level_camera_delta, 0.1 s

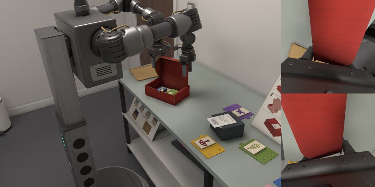R 220 645 1380, 0 100 0, 55 0 84, 66. L 61 646 1527, 0 100 0, -80 0 -60, 66. Base. Camera 809, -4 48 87, 100 8 0

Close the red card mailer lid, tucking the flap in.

R500501500501500499500 L500500500500500500500 B500500500
